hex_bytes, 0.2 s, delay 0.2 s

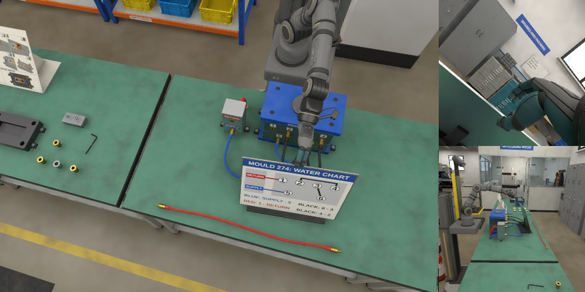R 193 952 372, -13 91 -40, -27 -42 -86, 40, tips 12 13 104, 18 66 105, 4 65 105. Base. Camera 1268, -6 91 41, 100 7 0

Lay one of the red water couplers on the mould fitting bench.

6FC8397CE85C851845808800800800800800800800800800800800800
